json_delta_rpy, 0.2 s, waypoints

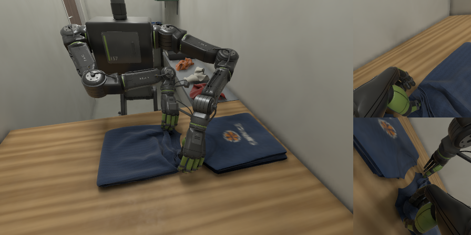R 362 196 39, 8 -28 -96, 95 30 0, 36, tips 15 21 124, 21 72 125, 4 72 125, -13 72 121, -28 73 109. L 575 230 38, -3 -30 -95, -99 12 -1, 35, tips 15 -22 125, 21 -72 126, 4 -71 125, -13 -71 121, -28 -74 109. Base. Camera 951 164 547, -78 9 -62, 11 99 2

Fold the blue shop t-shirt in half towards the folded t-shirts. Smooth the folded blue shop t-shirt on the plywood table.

{"right": {"position": {"x": -0.2, "y": 0.7, "z": 0.4}, "rotation": {"roll": 0.2, "pitch": 0.2, "yaw": 0.0}, "grip": 0.36, "thumb": {"thumb_x": -0.1, "thumb_y": 1.1, "thumb_z": 0.1}, "index": {"index_x": -0.2, "index_y": -0.3, "index_z": 0.1}, "middle": {"middle_x": 0.4, "middle_y": -0.3, "middle_z": -0.2}, "ring": {"ring_x": 0.0, "ring_y": 0.3, "ring_z": -0.1}, "little": {"little_x": 0.1, "little_y": 0.9, "little_z": -0.2}}, "left": {"position": {"x": 0.0, "y": 0.7, "z": 0.3}, "thumb": {"thumb_x": -0.1, "thumb_y": -0.2, "thumb_z": 0.1}, "index": {"index_x": 0.1, "index_y": 0.9, "index_z": -0.1}, "middle": {"middle_x": 0.0, "middle_y": -0.1, "middle_z": -0.1}, "ring": {"ring_x": -0.2, "ring_y": -1.0, "ring_z": -0.1}, "little": {"little_x": 0.0, "little_y": -0.3, "little_z": -0.1}}}
